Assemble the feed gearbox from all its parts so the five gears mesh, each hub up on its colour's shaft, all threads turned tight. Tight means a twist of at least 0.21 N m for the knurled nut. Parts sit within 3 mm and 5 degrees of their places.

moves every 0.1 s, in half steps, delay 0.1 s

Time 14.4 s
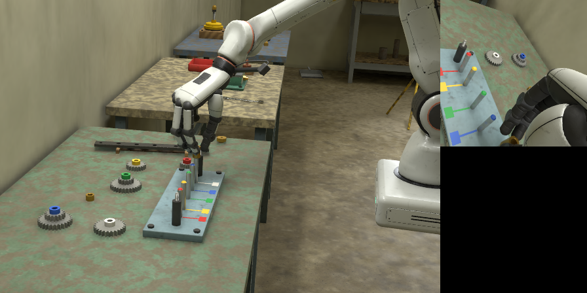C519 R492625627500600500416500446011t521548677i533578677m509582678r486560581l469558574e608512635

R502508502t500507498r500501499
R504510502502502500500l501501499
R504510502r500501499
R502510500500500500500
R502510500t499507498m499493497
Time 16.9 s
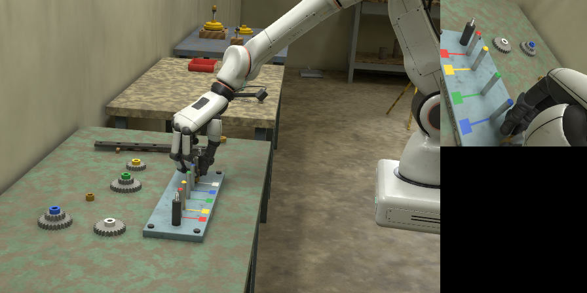C519 R492641627501600500415500447010t522548676i533578677m510582678r485561580l469559573e600516636

R504508502t498508498m499492497r500500499
Rt499509497i500498499
Rt499510497i500498499m499491496
hold
R502500500t498509498r500501499
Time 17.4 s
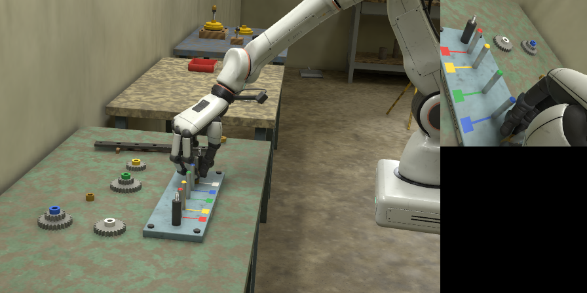C519 R492642627500600500415500447008t522550676i533576676m509582678r486561580l469559573e599516636

Rt499505499m500495498
R502498502t500501500m501500500r500499500
Rt500499500i500501500m500501500r500499500
R502496500t500498500i500503500m500502500
Rt499498500m500502500
R502494500t500497500i500504501m500502500
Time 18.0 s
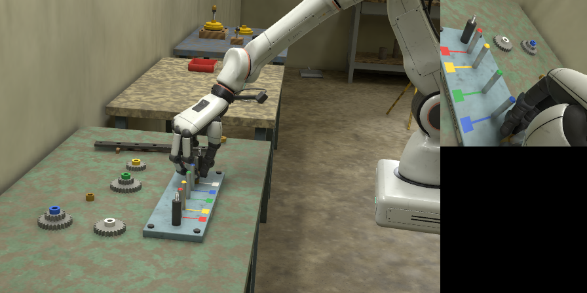C519 R492642627500600500415500447011t523548676i533576676m509584678r486560580l469559573e599516636

R502484500t499492500i501511501m500509500r500499502l500499502
R502464500t499487500i501518502m500513500r500498509l500499505
R500440500498500502500t499488500i501518501m500513500l500498506
R498414500494500504500r500499505
R494410500486502506500i500505500r500500503l501497505
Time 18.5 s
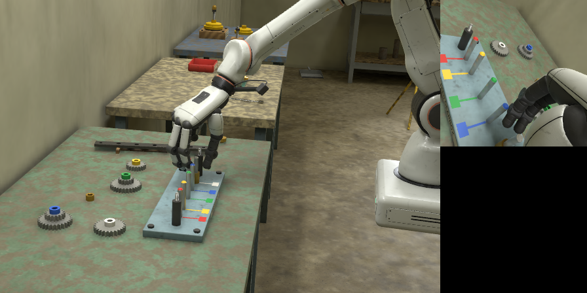C519 R492634627500600499415499447039t521536676i534595678m509597678r486558587l469558577e603514636

R482420498476502510500r500500503l501498504
R472444496470502514500i500501500l501498504
R464460493466502516500r500500503l501500503
R460478493464502515500
R454490491464504515500r500499502
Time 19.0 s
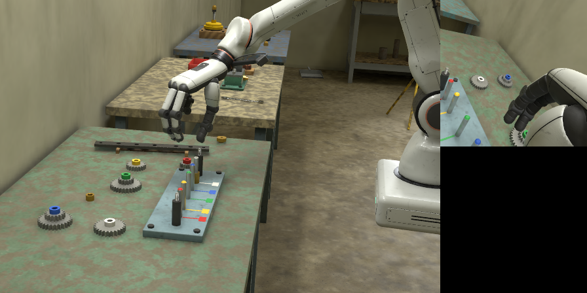C519 R485616624489597478416479450046t521533676i534600678m509600678r486558592l470555583e606513638

R446500487464504515500
R436508485466504518500
R426518479472506514500
R416528471482506506500
R411534463496506500500
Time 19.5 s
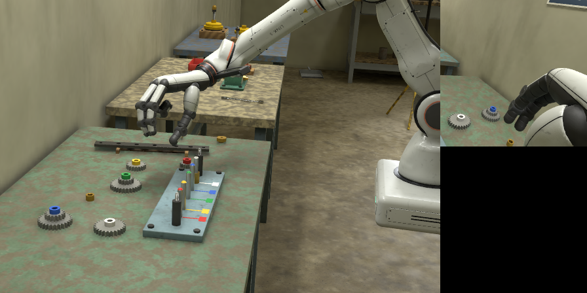C519 R468615619476584451419455463046t521533676i534600678m509600678r486557594l470555584e591522643

R413536463512508494500
R424532465522508488500
R436530467528506486500
R446526473530504486500
R452522475530504488500
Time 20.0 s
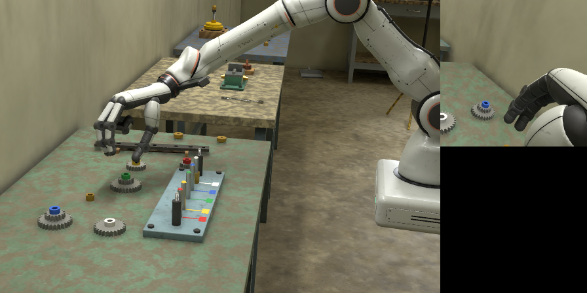C519 R447626610483591462414468462046t521533676i534600678m509600678r486557594l470555584e576534639

R456522477530504490500
R460524479528504490500
R462524479526504490500
R464528479526504490500
R468530484522502492500
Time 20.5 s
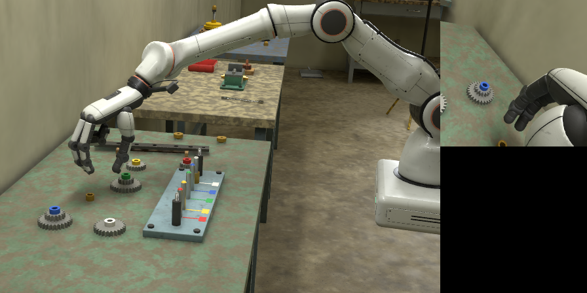C519 R435633606495599487410490458046t521533676i534600678m509600678r486557594l470555584e566545631

R474532488516502496500
R484524494510502498500
hold
R500500500502500502500
hold
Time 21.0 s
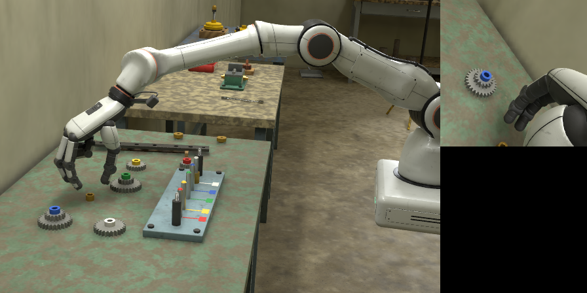C519 R429640604501600500409501459046t521533676i534600678m509600678r486557594l470555584e559557626

hold
R502512504t500505500i500496500m500494499
R502524506t500510500i500490500m500488499
R502528506t500511500i500489500m500487500
R502522502t500511500i500488500m500488500
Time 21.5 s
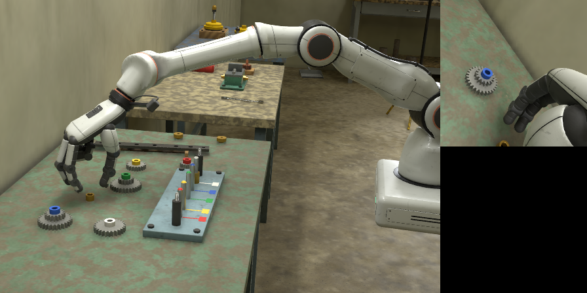C519 R429643604500600500409500459037t521537676i534596678m509595678r486557594l470555584e559557626

Rt500510500i500488500m500489500
R504502500t500509500i500493500m500495500
Rt500503500i500495500m500496500
Rt500503500i500498500
R502498502t500501499
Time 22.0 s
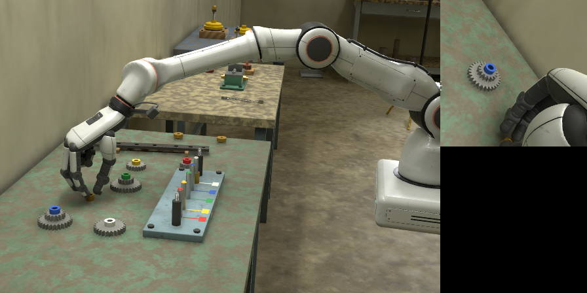C519 R429646604500600500409500459008t521551677i534581678m509580678r486557594l470555584e559558626

R504494502t500506498i499497499m500497499r500500498l500501498
R512478504t499500500i500499500m500499500r499500500l500500501
R524458506t500503499i499498499m500498499r500500499l500500499
R552444511t501506499i499497499m500497499r500501496l500500497
R578444513500498500500t500499501i500501500m500501500r500500501l500500501
